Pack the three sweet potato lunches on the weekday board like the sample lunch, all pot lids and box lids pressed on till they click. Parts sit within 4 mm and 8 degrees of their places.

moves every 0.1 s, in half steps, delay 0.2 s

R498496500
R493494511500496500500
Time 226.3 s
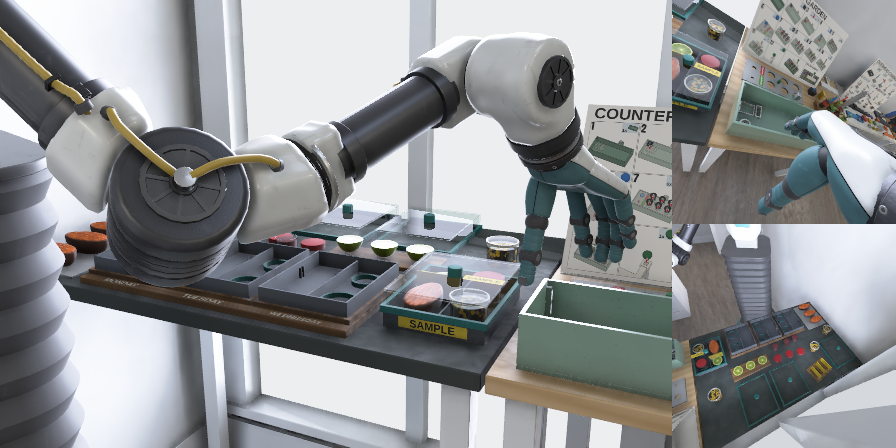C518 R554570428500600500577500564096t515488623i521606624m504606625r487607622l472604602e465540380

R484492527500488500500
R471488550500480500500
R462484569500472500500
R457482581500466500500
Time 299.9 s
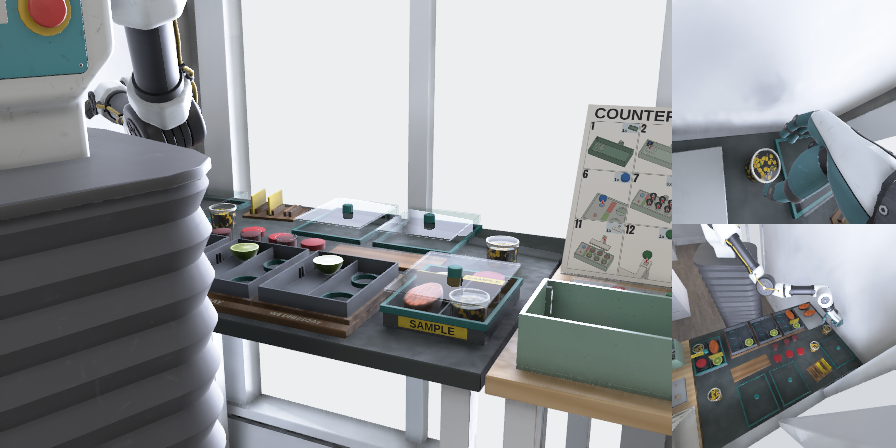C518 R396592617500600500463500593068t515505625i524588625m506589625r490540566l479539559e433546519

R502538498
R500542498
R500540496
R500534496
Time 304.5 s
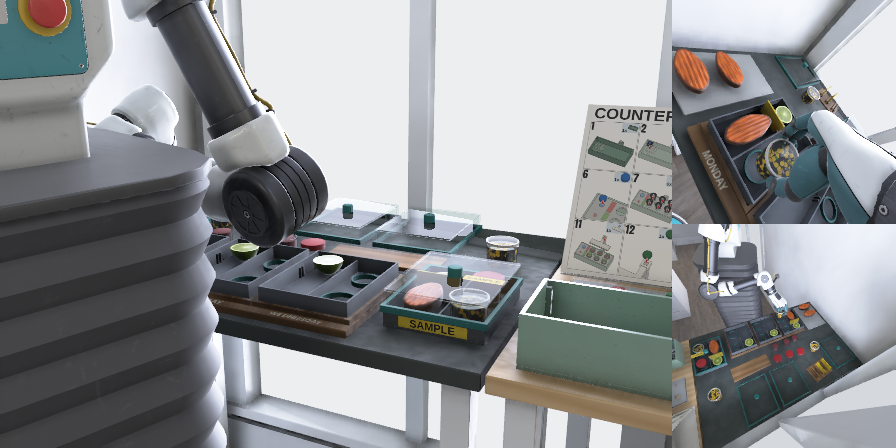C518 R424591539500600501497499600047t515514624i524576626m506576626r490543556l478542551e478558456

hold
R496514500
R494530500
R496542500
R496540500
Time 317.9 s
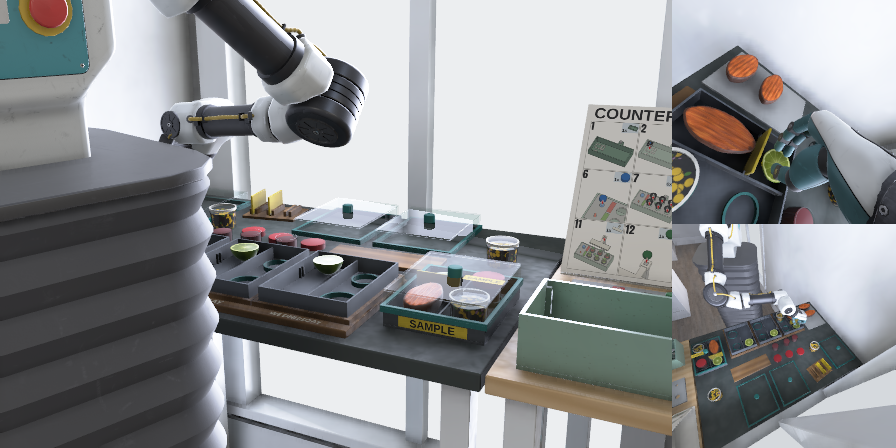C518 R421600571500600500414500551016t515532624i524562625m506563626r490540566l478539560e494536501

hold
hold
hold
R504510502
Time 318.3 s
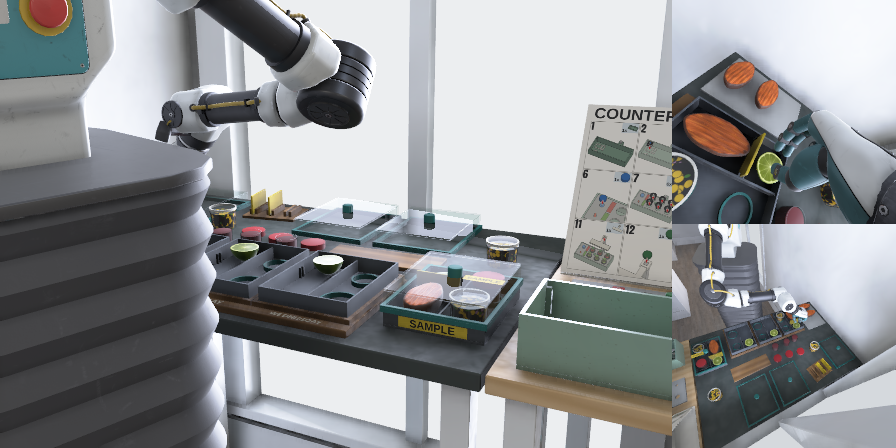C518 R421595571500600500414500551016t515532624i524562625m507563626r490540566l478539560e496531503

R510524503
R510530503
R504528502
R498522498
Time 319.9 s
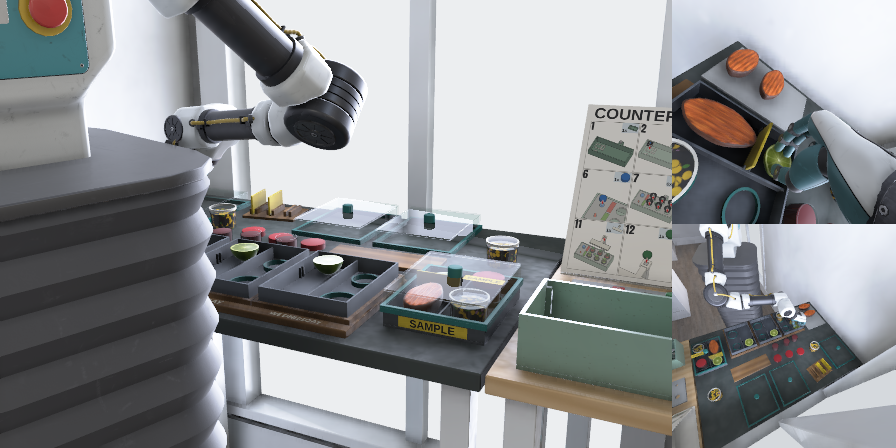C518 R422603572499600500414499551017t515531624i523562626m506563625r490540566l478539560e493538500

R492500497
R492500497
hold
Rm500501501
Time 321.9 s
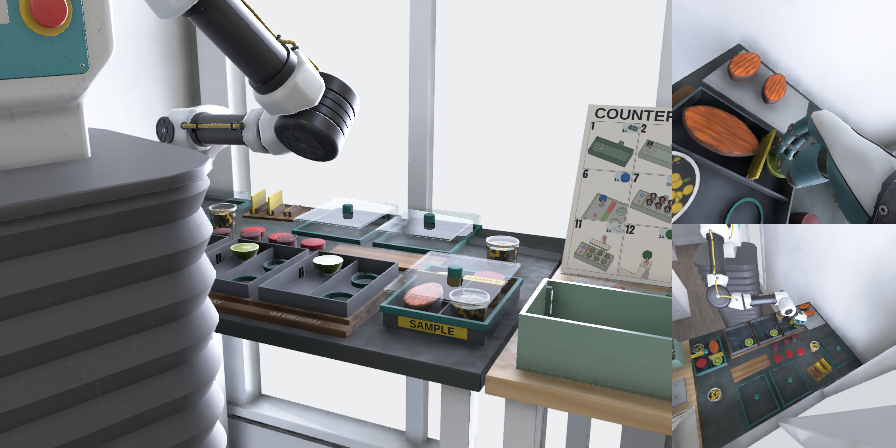C518 R419603571500600500414500551000t516546620i523556624m506554622r490540562l479539556e490541498

Rt499486503m500512504r500500503
Rt499489502m500508503r500500502l500500502
hold
Rt500493501r499500502
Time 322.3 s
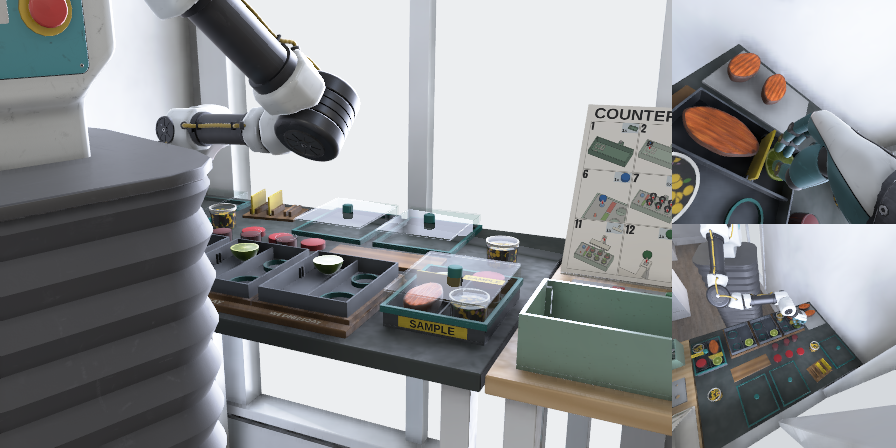C518 R419603571500600500414499551013t515535624i524562625m506563625r491540564l479539558e490541498

hold
Rt500497500m501502500
R498498498
R498496498t500499500m501501500
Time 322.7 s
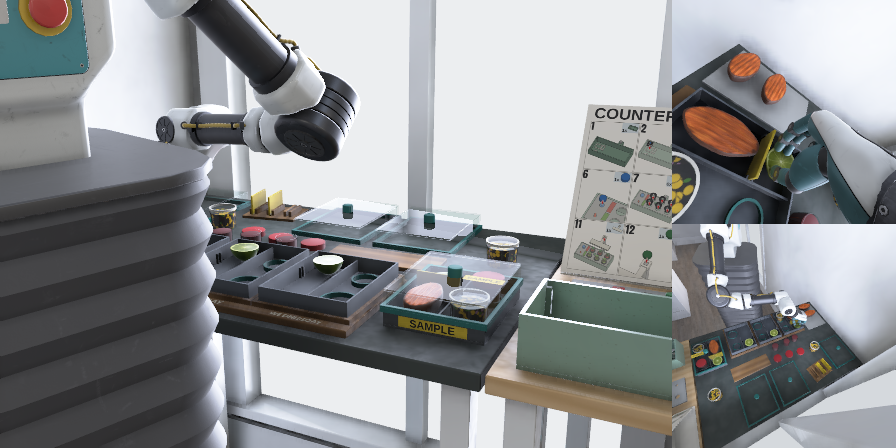C518 R419603571500600500414500551021t515528625i524562625m506565626r490540566l479539559e490541498

R498492498t500500501
R500488498m500500501
R498484498t500501500m499500500
R498478500t500502500m499498500
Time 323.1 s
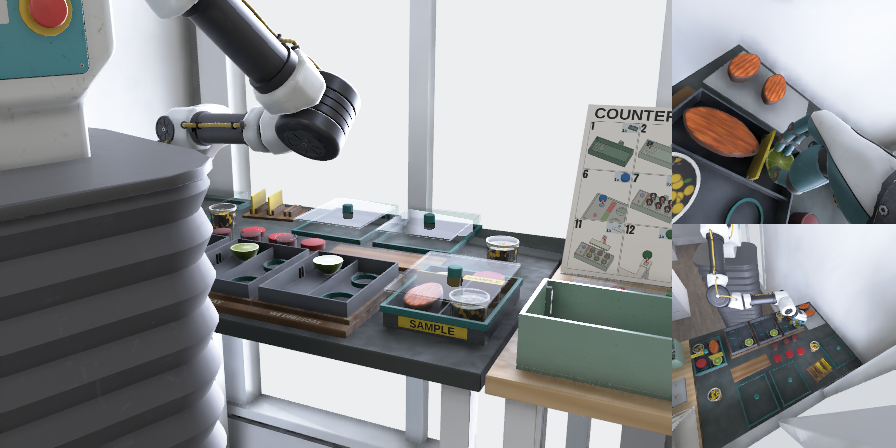C518 R419603571500600500414500551021t515528625i524562625m507565626r490540566l479539560e490541499

R498470500t500503499m500498499
R498470500m500498499
R498478498
R498490498
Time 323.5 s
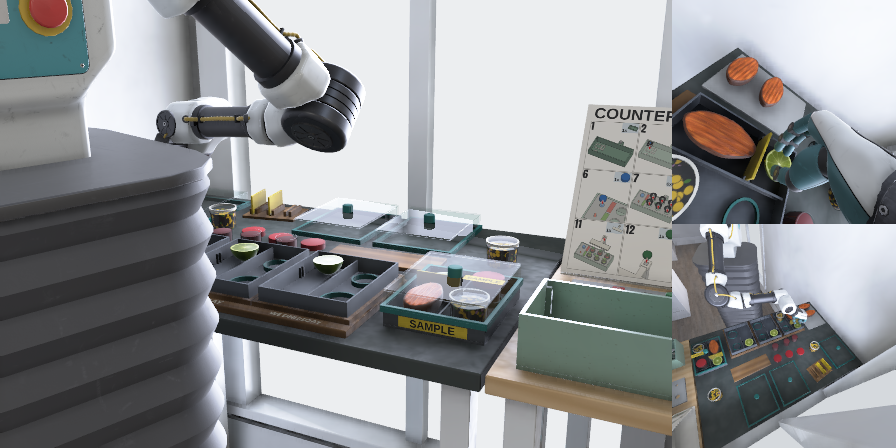C518 R419599571500600500414500551018t515530625i524562625m506564626r490540566l479539560e492538500

hold
hold
Ri500501500
Rt500494501i500509502m499495496
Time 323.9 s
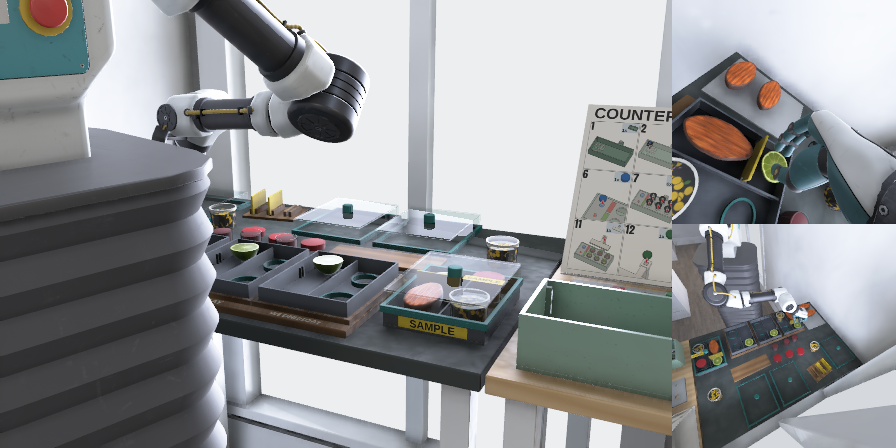C518 R419597571500600500414500551016t515531624i524562625m506563625r490540566l479539560e494536501

Rt500479503i498524503m499483482
Rt500466501i495532501m500480464
Rt500466497i492531496m499490460
Rt501477496i494520495m501498472
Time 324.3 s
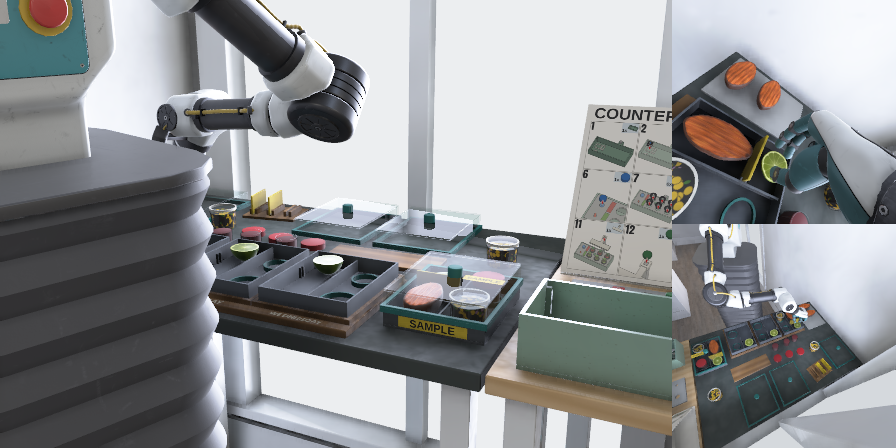C518 R419597571500600500414500551026t515523626i523574628m507554618r490540566l479539560e494536501

Rt500489497i496509497m501500489
Rm501500495
hold
hold
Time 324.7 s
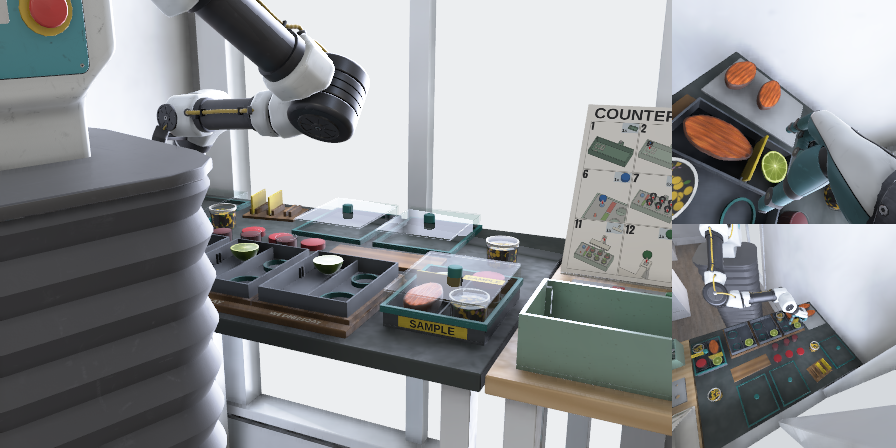C518 R419597571500600500414500551070t515489623i516604624m506543577r490540566l479539560e494536501

R508500501t500512502i500492502
R516502507500502500500t500516502i500489502
R527504512500504500500i500487501
R527502512500504500500t500501500i500496500r500501500
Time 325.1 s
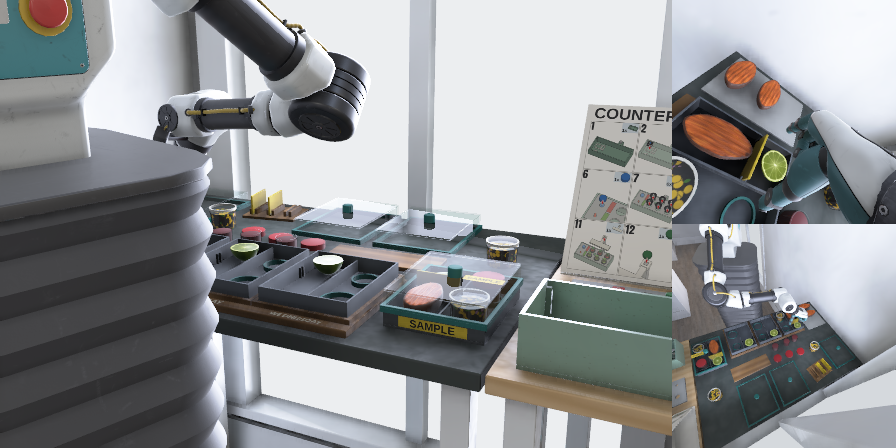C518 R420597571500600500414500551062t515495625i515600625m506543574r490540566l479539560e494535501

R527502510500504498500t500510501i500488501m500500498r500501498l500500498
R521500509t500501500i500499500m499500500r500501500l501500500
R510500505500502500500t501511500i501489500m500500499r500500499l500500499
Rt500496499i500503499m500500501r500500501l500500501
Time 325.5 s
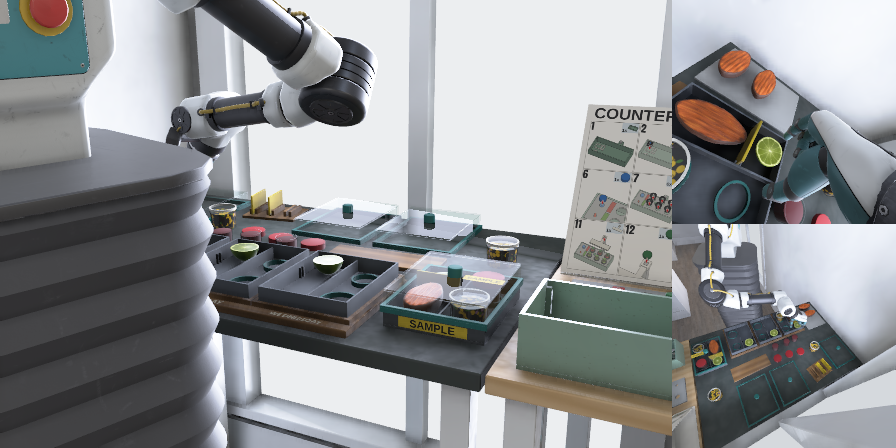C518 R425598574500600500415500553044t515506626i515587626m506543573r490540565l478539559e497530503

Rt500501500i500498500
Rt500495499i500506499
hold
R496502498
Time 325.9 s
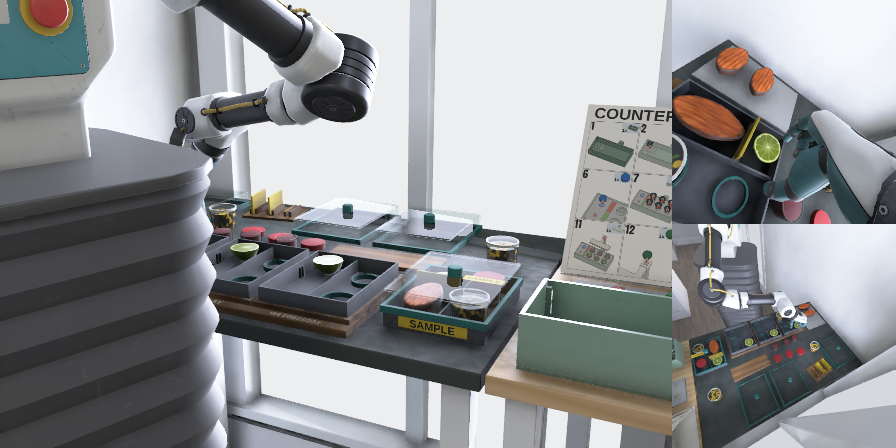C518 R426598574500600500416500554043t515507625i515586626m506543574r490540566l478539559e498529504

R494510498i500501500
R492516499
R494516498
R496510498
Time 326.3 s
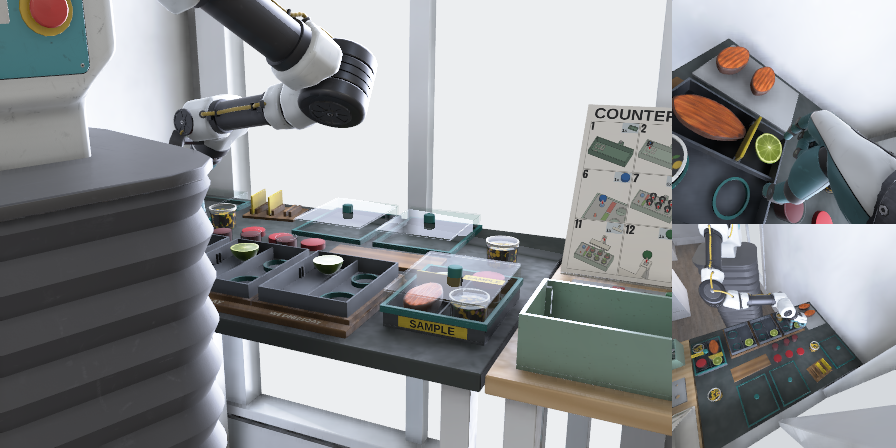C518 R426600574500600500416500554047t516504624i515590625m506543574r490540566l478539559e497531503

R498506498
R500502500
R502502498
R502500496
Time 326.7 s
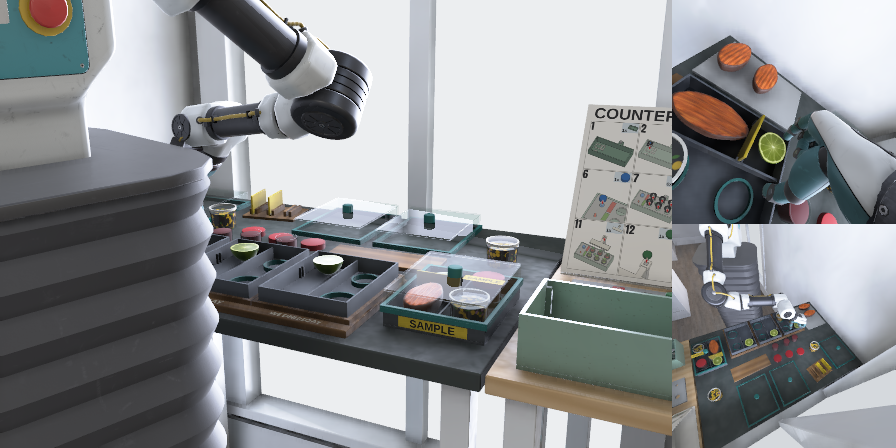C518 R426602574500600500416500554047t516504624i515589625m506543574r490540566l478539560e495535501

R504498494
R504496496
R504498496
R502498496
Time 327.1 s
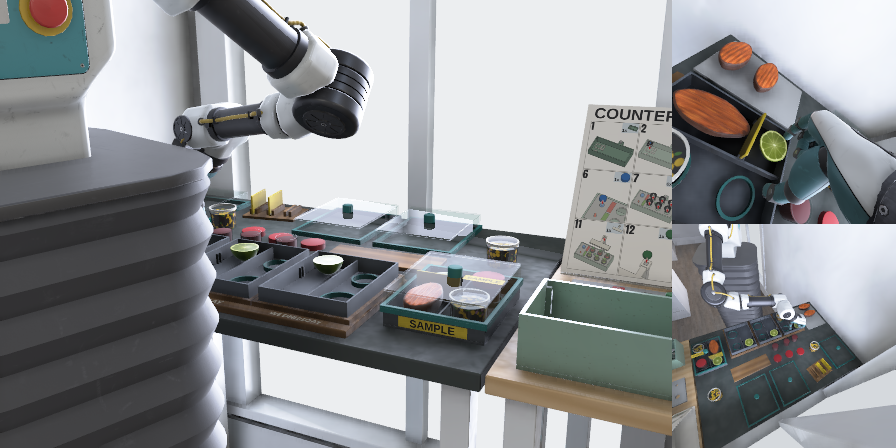C518 R426603574500600500416500554047t516504624i515589625m506543574r490540566l478539559e495534501

hold
hold
hold
R496498500
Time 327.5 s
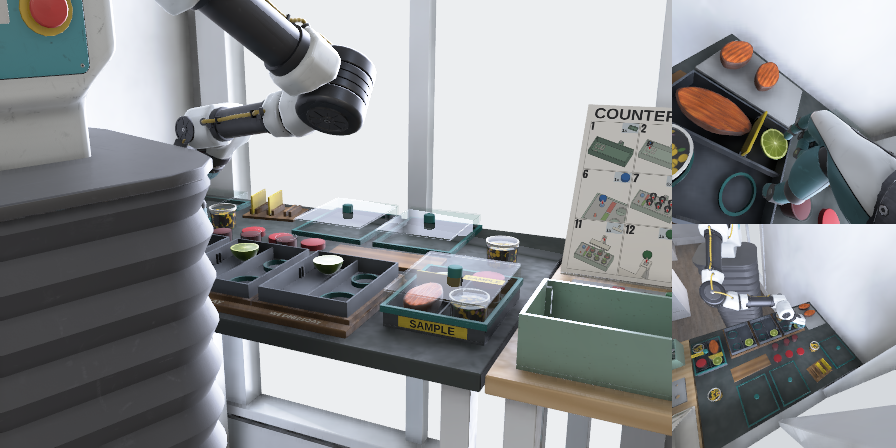C518 R427603573500600500416500554047t516504624i515590625m506543574r490540566l478539560e496533501

R494498502
R494500502
R496502502
R500502498
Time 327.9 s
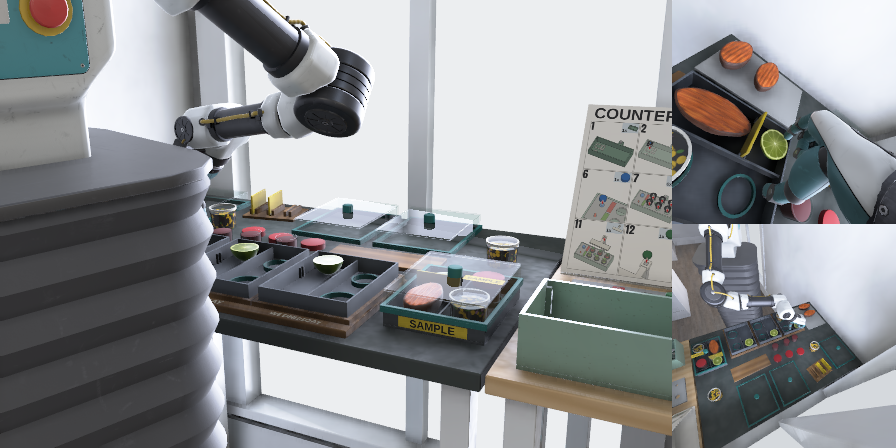C518 R426603574500600500416500554047t516504624i515589625m506543574r490540566l478539559e496534501

R502500498
R504498496
R506498494
R506498494
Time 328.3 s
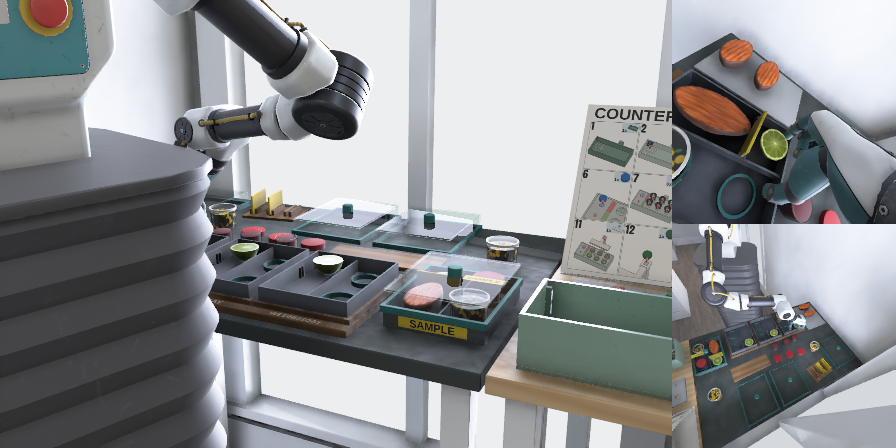C518 R427604574500600500416500554047t516504624i515590625m506543574r490540566l478539559e495534501

R506496496
hold
hold
R498498498
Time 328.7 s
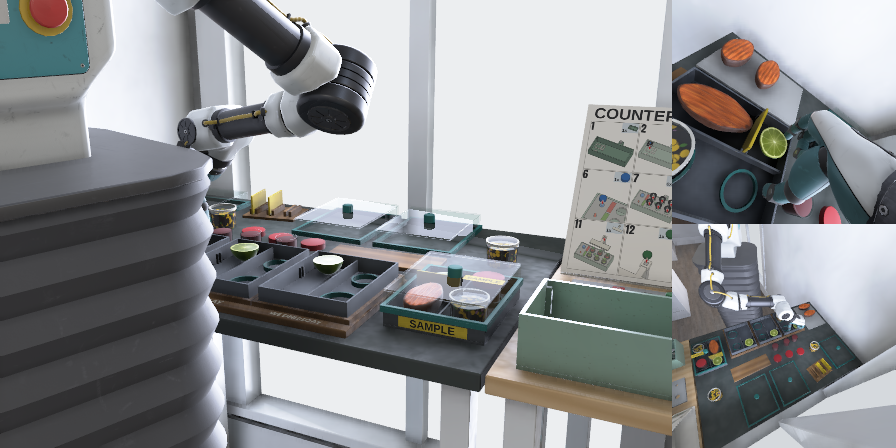C518 R428604573500600500416500554047t516504624i515590625m506543574r490540566l478539560e497533501

hold
hold
R498494498
R496488500
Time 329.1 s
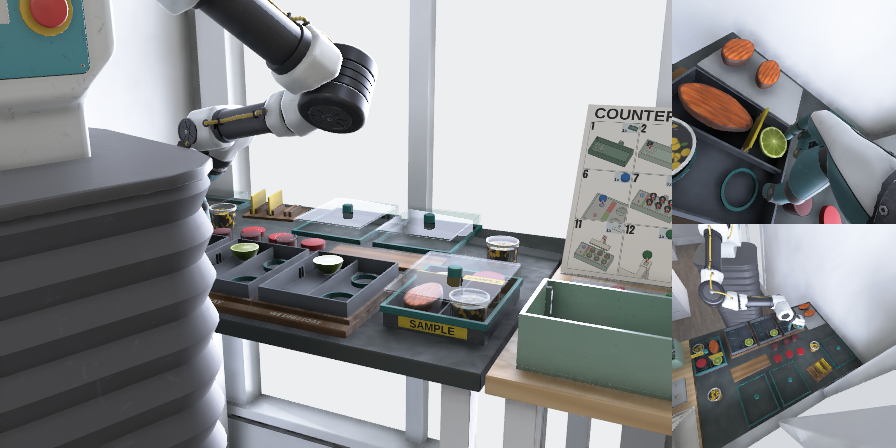C518 R428604573500600500416500554047t516504624i515590625m506543574r490540566l478539560e497532501

R494480500
R490476505
R481480511
R469486522
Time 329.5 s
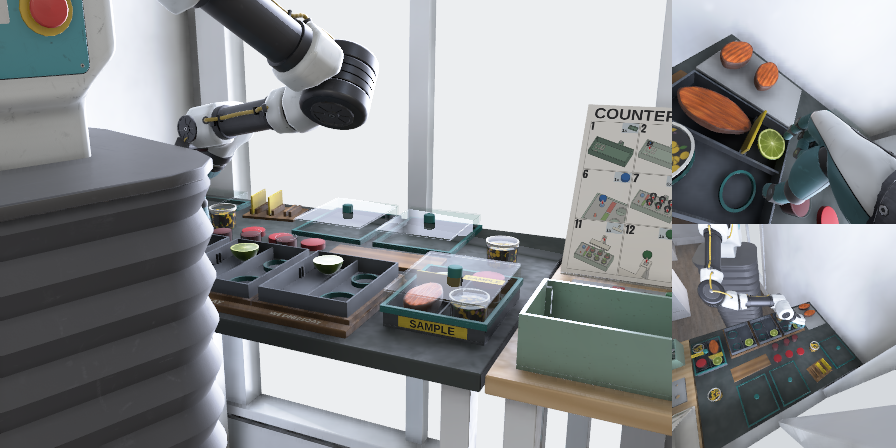C518 R428602573500600500416500554047t516504624i515590625m506543574r490540566l478539560e497531502

R464496526
R464500526
R475510516
R486516507
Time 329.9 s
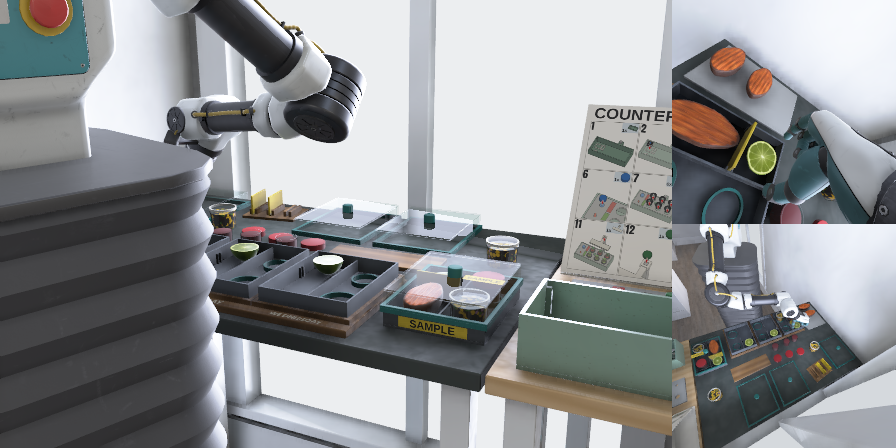C518 R423600577500600500416500554047t516504624i515590625m506543574r490540566l478539560e492536503

R496518500
R498512498
R496504498
R494500500
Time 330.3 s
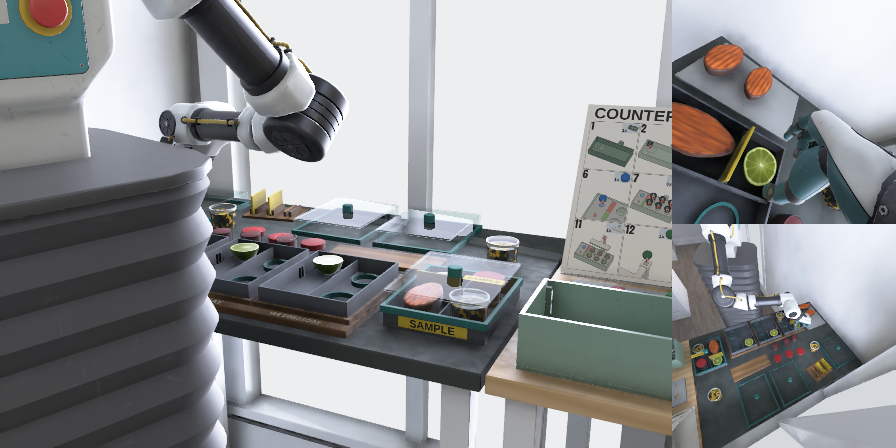C518 R420603579500600500416500554047t516504624i515590625m506543574r490540566l478539560e486542502

R492498501
R492498499
hold
hold
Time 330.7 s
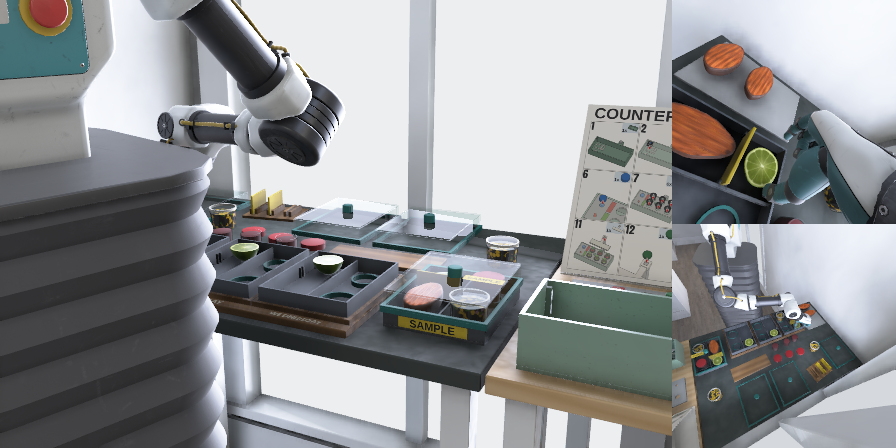C518 R419604579500600500416500554048t515504624i515590625m506543574r490540566l478539560e484544502

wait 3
R502496498
R502492500
R502480500
R500468498
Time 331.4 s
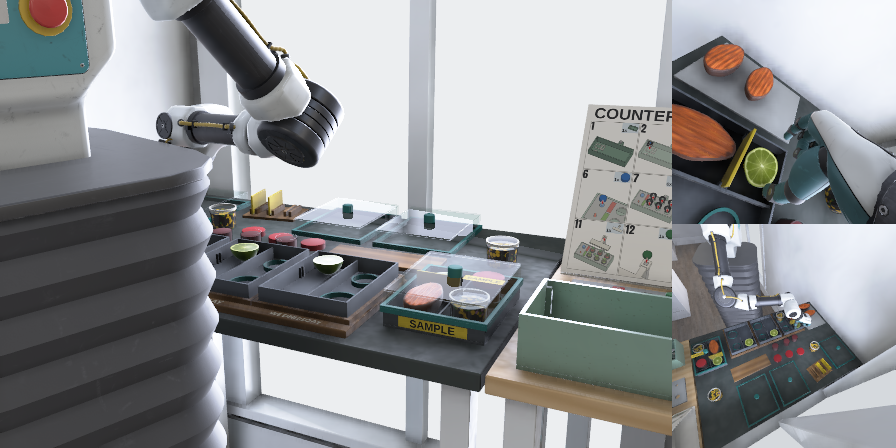C518 R419604579500600500416500554048t515504624i515590625m506543574r490540566l478539560e484544502

R498456498
R498452498
R498464498
hold
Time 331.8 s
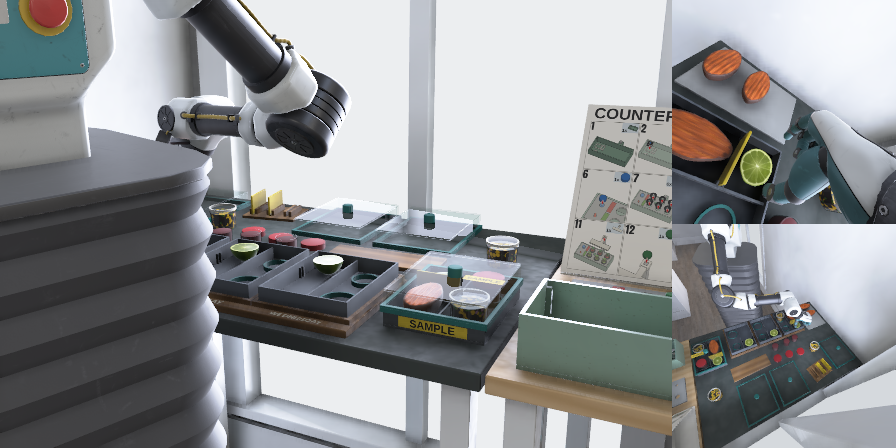C518 R419599579500600500416500554048t515504624i515590625m506543574r490540566l478539560e487540503

hold
hold
Ri500501500m500500501
Rt499496501i502505501m499501512
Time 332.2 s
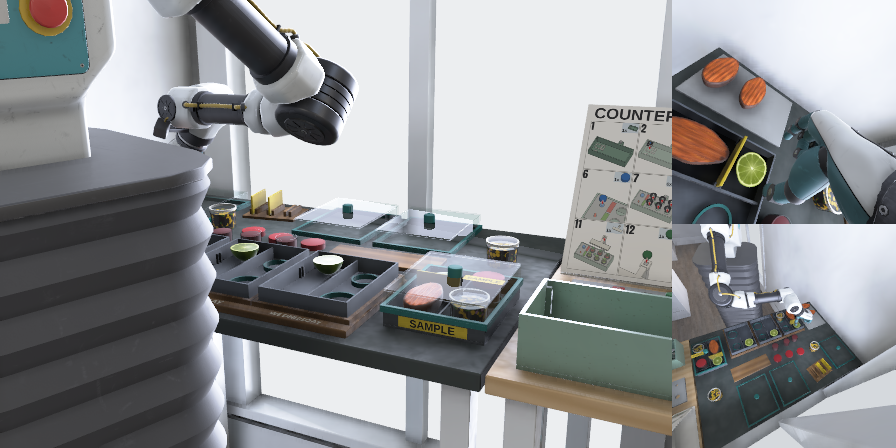C518 R419595579500600500416500554048t515504624i515590625m506543574r490540566l478539560e490537505

Rt499490500i505507501m499509532
Rt500487499i506512499m499538546
Rt500489498i506508499m501559535
Ri504507498m501550515
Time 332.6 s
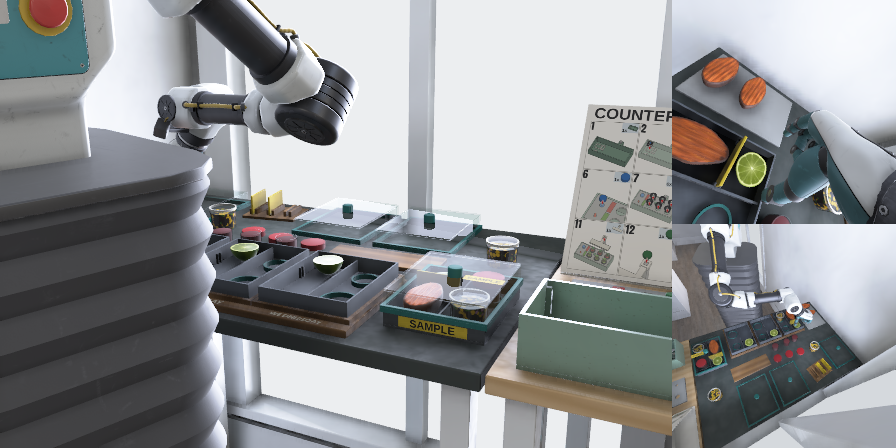C518 R419595579500600500416500554061t515497625i519596626m505548600r490540566l478539560e489537505

Rt500497499m501524501
Rm500508499
Ri500501500m500503500
hold
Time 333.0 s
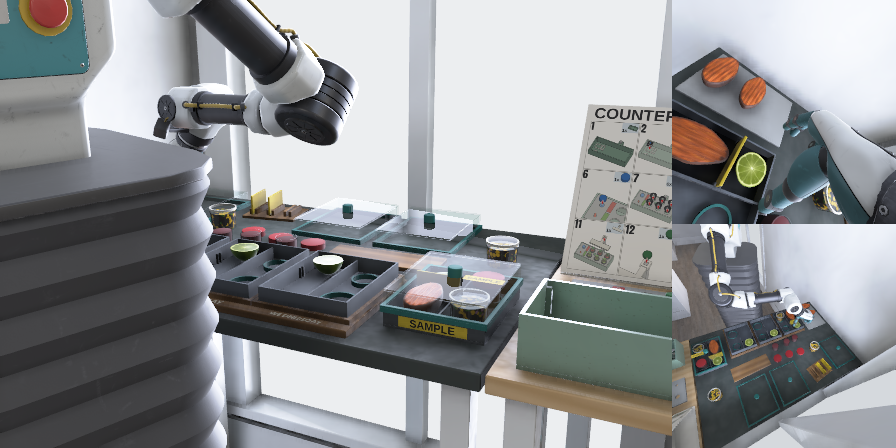C518 R419595579500600500416500554096t515488623i524605624m506604625r490540566l478539560e489537505

hold
hold
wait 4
R511494511504498498500t500504501i500496501m500498500
R526492526508494497500t500517502i500486501m500488500
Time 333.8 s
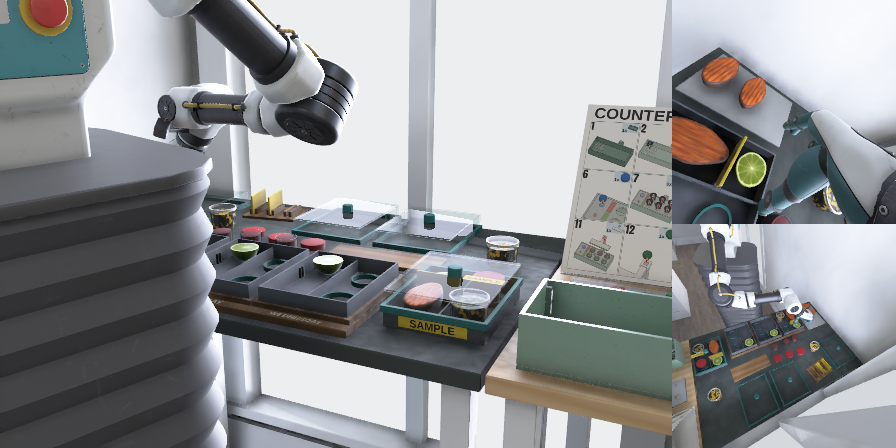C518 R419595579500600500416500554096t515488623i524606624m506606625r490540566l478539560e489537505

R547490545512490495500t500516501i500486501
R560490556516488495500t500512500i500489500m500488500
R573488567520486495500t500510500i500489500m500488500
R579486575522482495500t500514500i500489500m500488500
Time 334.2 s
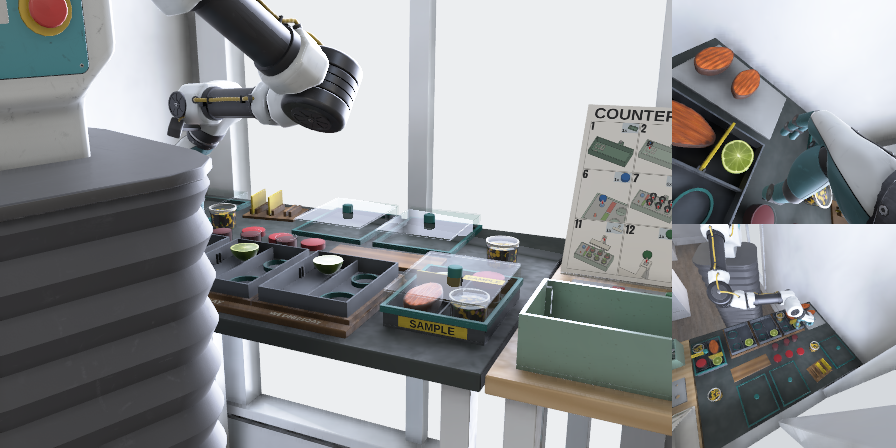C518 R425594585502600505413499550075t515503625i524591626m506595625r490540566l478539560e491533507

R586484580524482494500t500513500i500489500m500488500
R584484581524482494500t500510500i500489500m500488500
R581484577524484494500t500509500i500488500m500488500
R573486567520484495500t500509500i500486500m500488500
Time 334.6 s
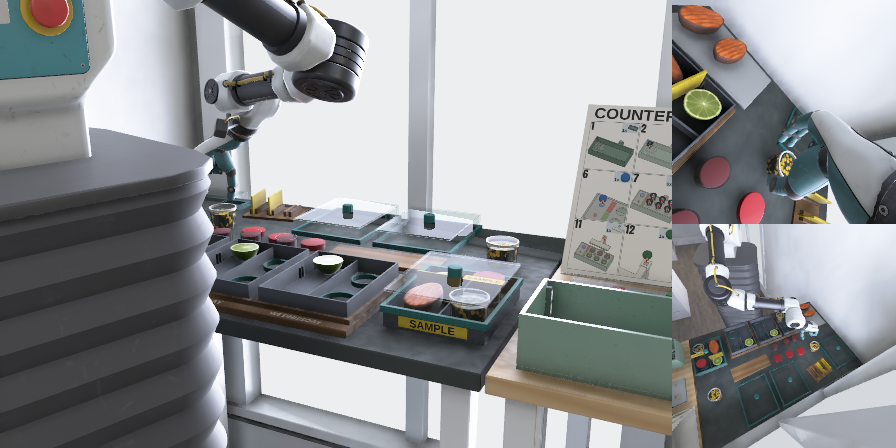C518 R441592601504598520408495540046t515518625i524577626m506579625r490540566l478539560e494524513

R560488556518488497500t500510500i500493500m500488500
R543490541514490497500t500504500i500494500m500495500
R524494522t500504500m500496500
Rt500503499i500496499m500498499
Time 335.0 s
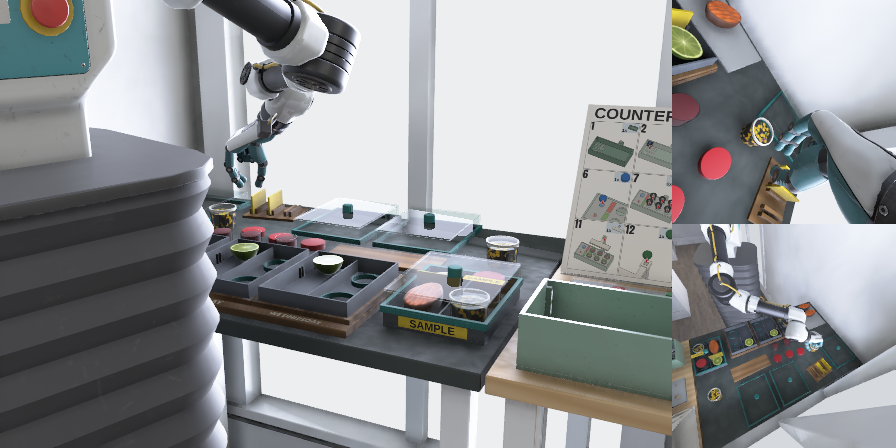C518 R455590614503595532405493530020t515529625i524564626m506564626r490540566l478539560e491522518

Rt501513496i499493497m500493497r500500498l501500498
Rt500501500i500501500m500499500r501500500l501500500
Ri500503501r500500501
Rl500500501
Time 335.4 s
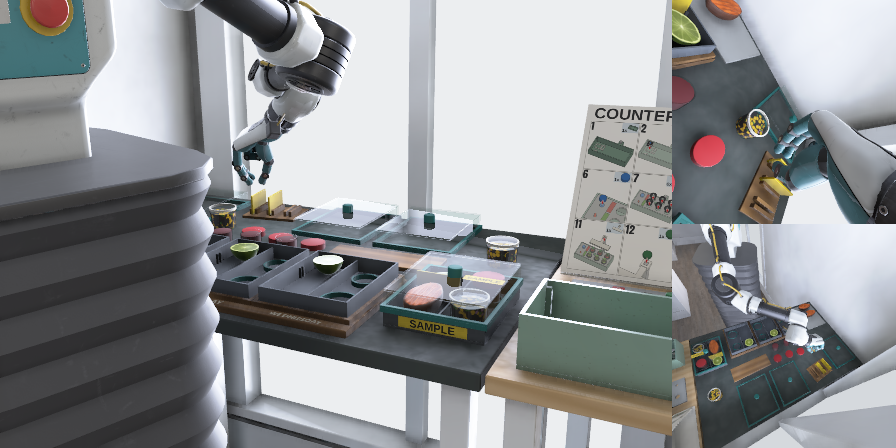C518 R457590616504594534404493528006t515537623i523557624m506559624r490540565l479539559e489522519

hold
R500494494
hold
hold
hold
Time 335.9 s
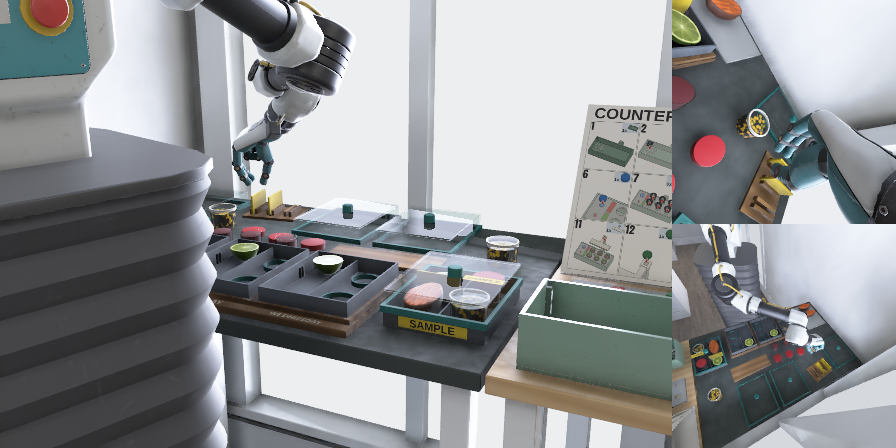C518 R457590616504594534404493528014t515532624i523561626m506561625r490540566l479539560e489522519

hold
B507495500
B518488500
B530480500
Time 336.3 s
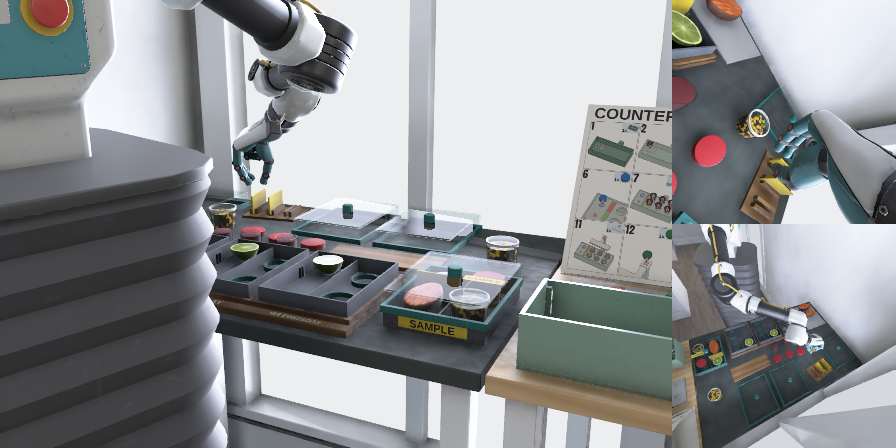C518 R457590616504594535404493528014t515532624i523561626m506561625r490540566l479539560e490522519

B536476500
B535476500
B527481500
B515490500
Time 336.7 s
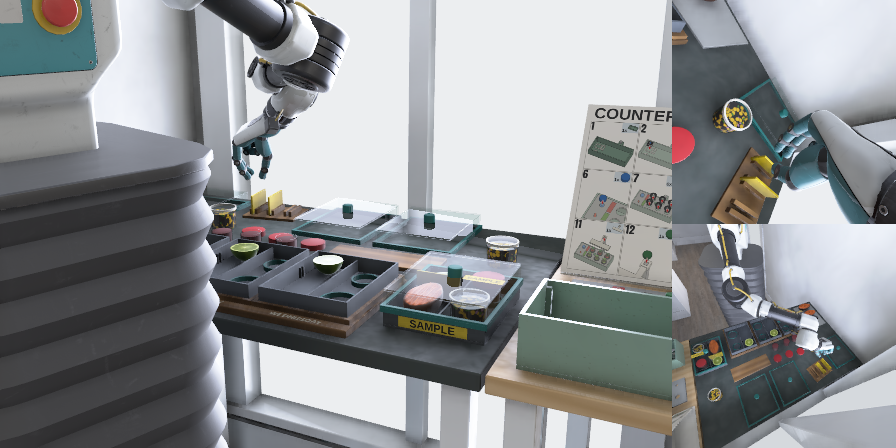C518 R455590631504594534404493529014t515532624i523561626m506561625r490540566l479539560e487523532

hold
hold
hold
hold
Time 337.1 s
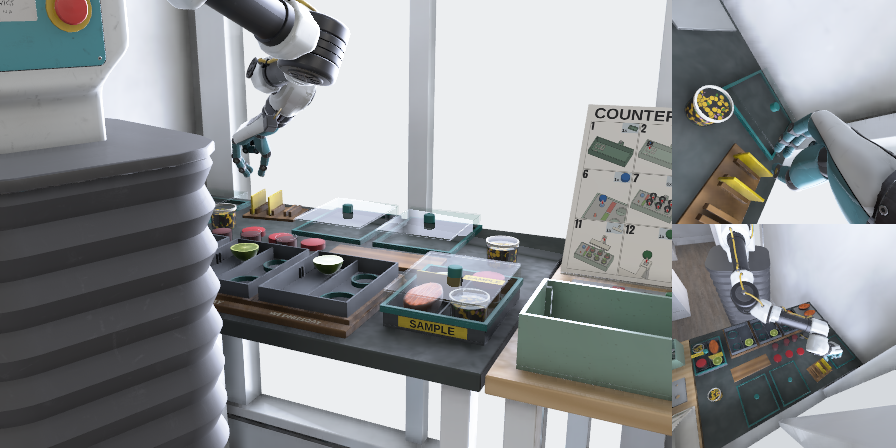C518 R454590637504594534404493528014t515532624i523561626m506561625r490540566l479539560e488520540

hold
hold
hold
hold
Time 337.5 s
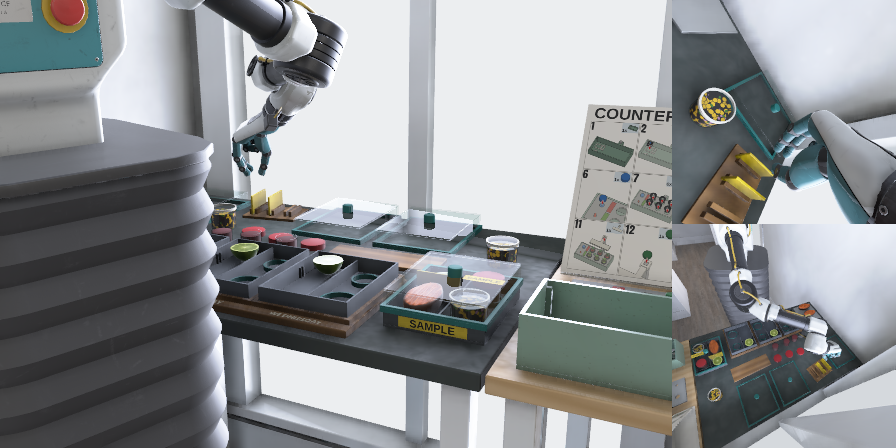C518 R454590637504594534404493528014t515532624i523561626m506561625r490540566l479539560e487522540

hold
hold
R498510498500502500500
R498526502500506500500
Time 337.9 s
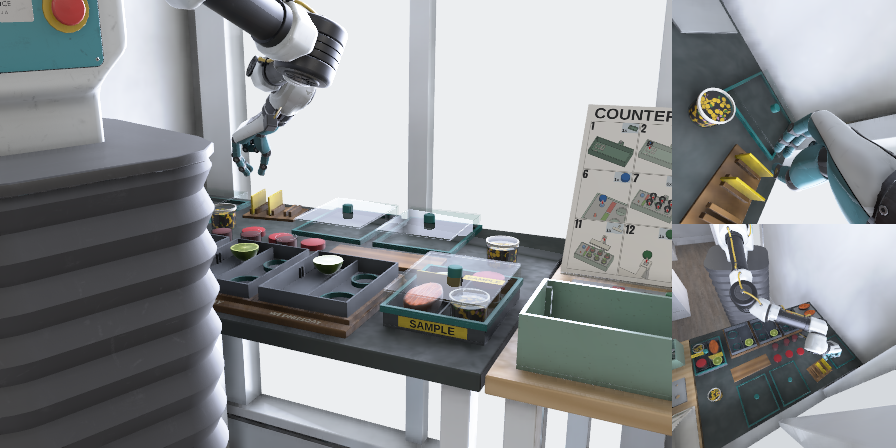C518 R454590637504594535404493528014t515532624i523561626m506561625r490540566l479539560e487522540

R498540504500508500500
R498542504502508500500
R498540500
R498536498
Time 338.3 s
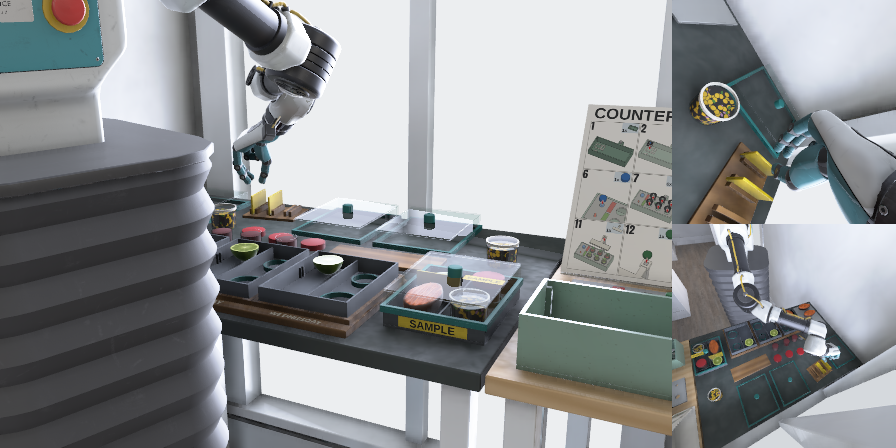C518 R454594638505594534405493531014t515532624i523561626m506561625r490540566l479539560e484525540

R498526498500502500500
R498518498
R498508496
hold
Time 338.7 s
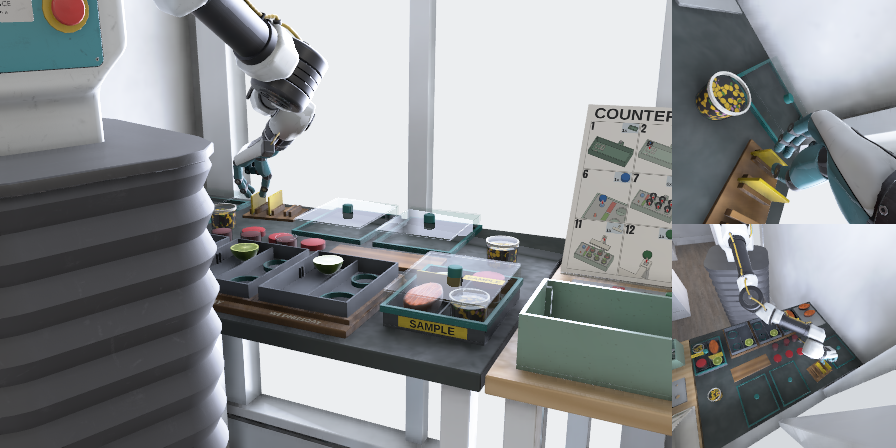C518 R454602638505594535406493533014t515532624i523561626m506561625r490540566l479539560e478530540

hold
hold
Rt500506500i500495500m500495500
hold
Rt500506500i500494500m500495500
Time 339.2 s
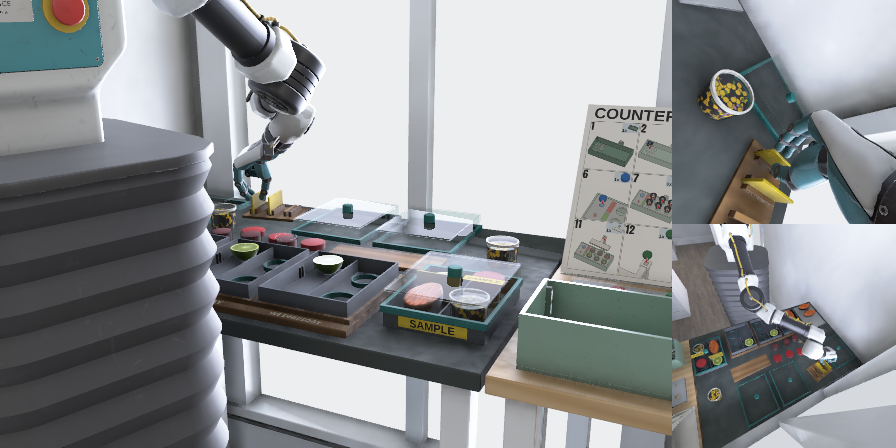C518 R454604638505594534406493534014t515532624i523561626m506561625r490540566l479539560e477531540

Rt500505500i500494500m500495500
Rt500505500i500494500m500495500
Rt501509497i499495498m500496498r500500499
Rt503527487i497487494m499489493r500500497l500500498
